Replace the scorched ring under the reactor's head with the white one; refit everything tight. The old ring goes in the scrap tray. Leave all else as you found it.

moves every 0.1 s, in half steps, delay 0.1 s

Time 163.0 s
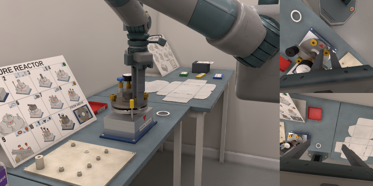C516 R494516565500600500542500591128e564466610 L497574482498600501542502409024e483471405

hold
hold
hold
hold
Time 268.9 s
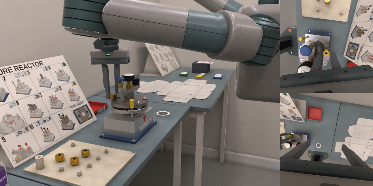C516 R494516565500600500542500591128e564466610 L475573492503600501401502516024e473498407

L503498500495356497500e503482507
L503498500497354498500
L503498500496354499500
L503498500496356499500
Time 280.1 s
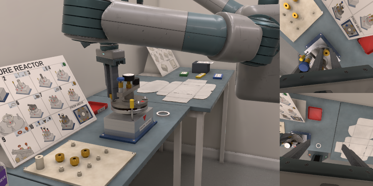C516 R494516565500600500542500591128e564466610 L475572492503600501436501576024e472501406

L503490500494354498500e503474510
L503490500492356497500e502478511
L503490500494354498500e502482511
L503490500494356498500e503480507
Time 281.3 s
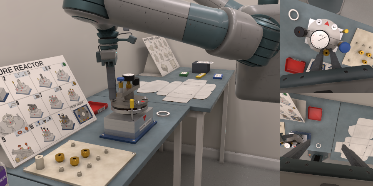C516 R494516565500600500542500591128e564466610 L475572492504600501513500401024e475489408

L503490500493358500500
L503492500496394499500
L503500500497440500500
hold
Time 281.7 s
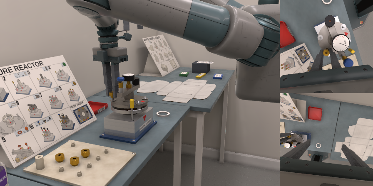C516 R494516565500600500542500591128e564466610 L475571492503600500580497440024e476485409

hold
hold
hold
L504472498500502500500e506484499
L499448492500510500500e508482489
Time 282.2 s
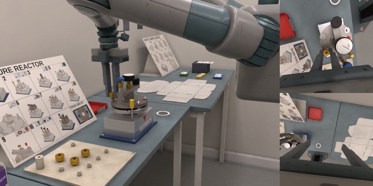C516 R494516565500600500542500591128e564466610 L475571492503600500586497449024e476485409

L481438462502544501500e503526451
L459448426502582501500e497584419
L441472396502604501500e501608400
L433492383502612501500e512592401
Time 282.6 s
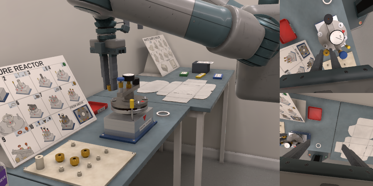C516 R494516565500600500542500591128e564466610 L473564489503600500578498437024e476488402

L433516388502612501500e520576406
L440540398502612504500e524564419
L443562408502612504500e523558433
L444576413500612503500e524552439
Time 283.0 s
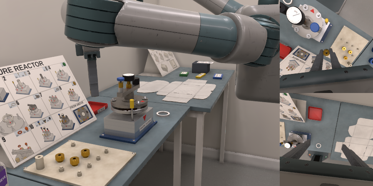C516 R493516565500600500542500591128e564466610 L462563470503600501523500403024e479503385

L443584418500612503500e524550446
L447590420500612503500e521546456
L450594422500614503500
L461596440500610503500
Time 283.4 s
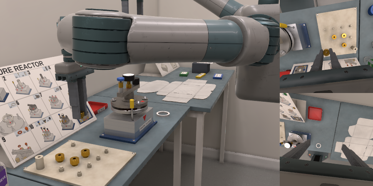C516 R494516565500600500542500591128e564466610 L451579453502600500451501413024e484511375

L475596463500602503500
L490582483500572503500
L499564494500540503500
L503542500
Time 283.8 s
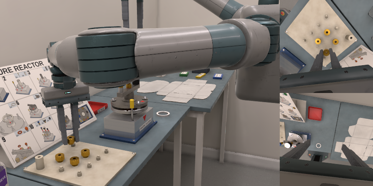C516 R494516565500600500542500591128e564466610 L445595445501600500411501455024e486518371

L504530501
L502516501
hold
hold
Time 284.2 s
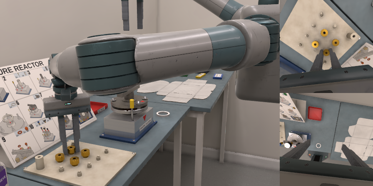C516 R494516565500600500542500591128e564466610 L445602445500600500408500461024e486521371

hold
L502502501500500500511
hold
hold
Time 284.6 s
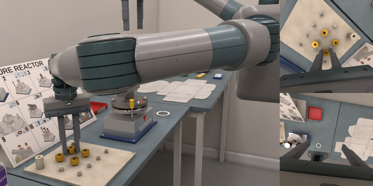C516 R494516565500600500542500591128e564466610 L445602445500600500408500461035e486521371

hold
L504494501
L504472501
L503442502500502500500e497476500
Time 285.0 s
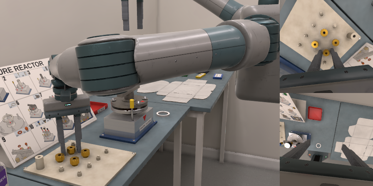C516 R494516565500600500542500591128e564466610 L445602445500600500408500461035e486521371

L513404512500516500500e500462500
L530374524500536500500e497448508
Re498502499 L551360539500552500500
L567360551500558500503
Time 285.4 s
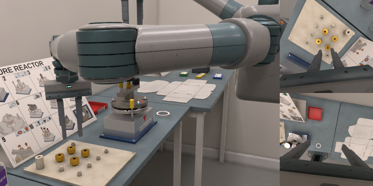C516 R494516565500600500542500591128e564466610 L448586447500600500404500472035e486516371

L577364558500560500500
L580368560498560499500
L582372564498560499500
L585378571498560499500
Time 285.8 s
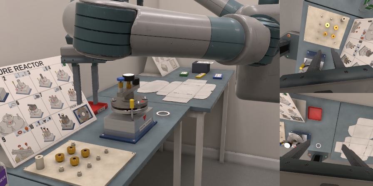C516 R494516565500600500542500591128e564466610 L458566456500600500400500503038e485506375

L590404587500554500500
L596436603500548500500
L598478614500532497500
L593514614e461482612
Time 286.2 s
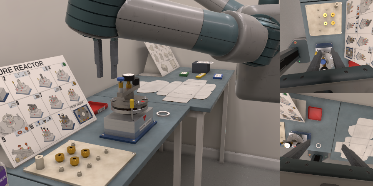C516 R494516565500600500542500591128e564466610 L475548472499600500407499538038e480497386

L570558584e468510586
L539594548e477536545
L516600516
L504586501
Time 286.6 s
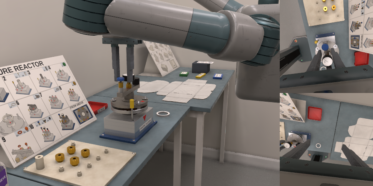C516 R494516565500600500542500591128e564466610 L485558486500600499409500542038e474496402

L503558500502500501500
L503538500
L504520501
L503510500500500500462
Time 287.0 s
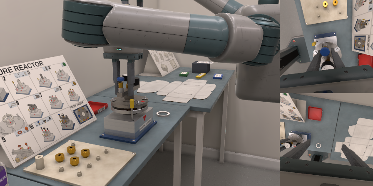C516 R494516565500600500542500591128e564466610 L486569486500600500409500542038e473503402

hold
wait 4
L502492501
L502486501
L502476501
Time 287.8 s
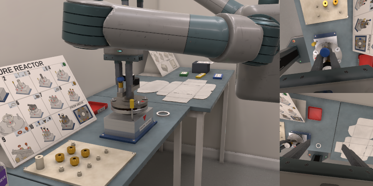C516 R494516565500600500542500591128e564466610 L486570486500600500409500542021e473504402

L502464501
L504452501
R506500495499500502460 L504446501
R504512474499500502460 L503442500
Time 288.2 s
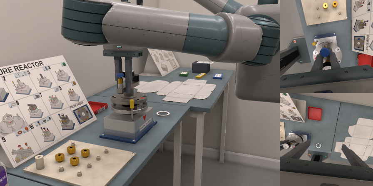C516 R494516565500600500542500591128e564466610 L486565485500600498409501542021e473502403

R502528445500500500460 L500442497
R501544417500500500482 L495438487
R501552400e455506460 L488446472
R500556390 L480460446e520494441
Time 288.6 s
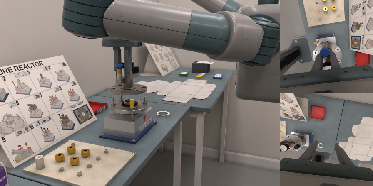C516 R493521556500600500542500591070e561466608 L485557484500600498409501542021e474498402

R502558388 L469476423e528506417
R503558386 L460484405e535518400
R500558387 L456488397e540524396
R502558388 L452490395e544524401
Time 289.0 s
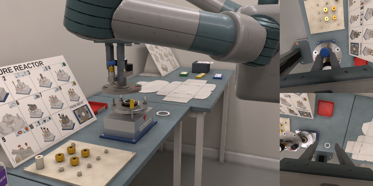C516 R493531536500600500542500591070e553467600 L479554471500600499409500542021e478498390

R500558390 L452490395e548524402
R502560391 L452490395e550524410
R502558391 L456490397e551524416
R502562391 L464490413e543520433
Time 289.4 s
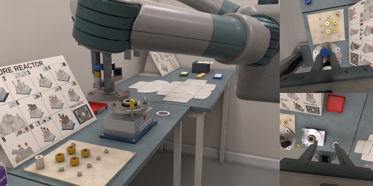C516 R493542517500600500542500591070e543469588 L470554452500600499409500542021e486502373

R499564396 L473490434e532518452
R492572411 L484490461e520508472
R488572427 L491490479
R487564449
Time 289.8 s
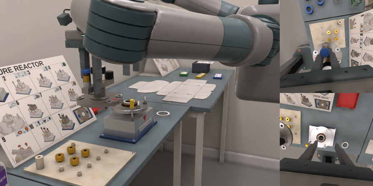C516 R492553500500600500542500591070e535473574 L465554441500600499409500542021e492505364

R490548466
R496528482 L504488501
R500512493 L506488502504500498500
hold
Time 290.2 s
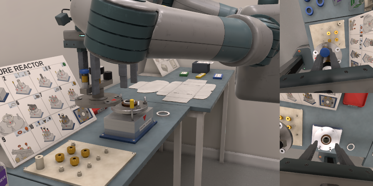C516 R489562494500600500542500591070e530479568 L464554440500600499409500542021e493505363

L503490502506500499500
L503490502
hold
hold
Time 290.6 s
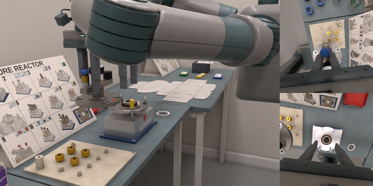C516 R489562493500600500542500591070e530479568 L464554440500600500409500542021e494505363

hold
hold
R503496502 L507488505
hold
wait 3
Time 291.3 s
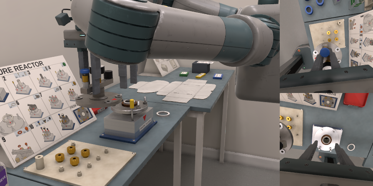C516 R489562494500600500542500591070e530479568 L465553440500600500409500542021e493505363

R504518501
R504540501
R504564501
R503572502
R503566502
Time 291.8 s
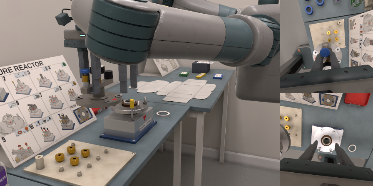C516 R489567494500600500542500591070e528483568 L465553440500600500409500542021e493505363

R504552501
R504534501
R504522501
R503510502
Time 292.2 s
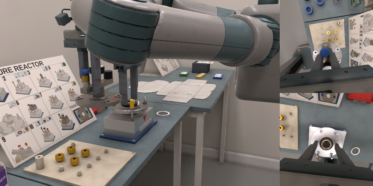C516 R489578494500600500542500591070e526488568 L465553440500600500409500542021e493505363

R503504502
hold
R504498501500500500460
R504498501500500500460
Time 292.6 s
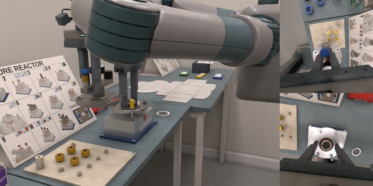C516 R489579494500600500542500591070e526489568 L465553440500600500409500542021e494505363

R504498501500500500460
R503498502500500500490
R503498502500500500490
R503498502500500500490
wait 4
R503478500
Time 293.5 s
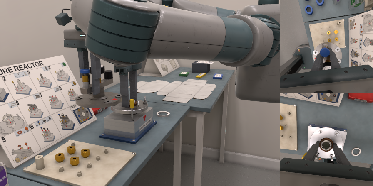C516 R489579494500600500542500591056e526490568 L465553440500600500409500542021e493505363

R503456502
R497424515502508501500e515458506
R490410535502516501500e525448520
R476426571500526500500e527462541
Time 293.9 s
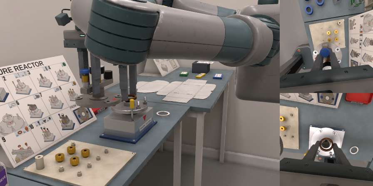C516 R489572495500600500544500590056e527486568 L465554440500600500409500542021e493505363

R463456604500534500500e527486561
R449484626500540500500e524506566
R438502631500542500500e519518560
R430520625500542500500e511528547
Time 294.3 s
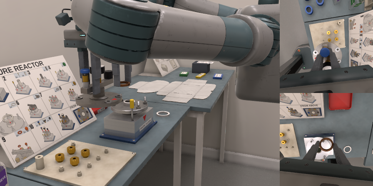C516 R482565512500600500561500579056e532481578 L465554440500600500409500542021e494505363

R427536615502542501500
R425558604502542501500
R424572596502542501500
R420582588500542503500
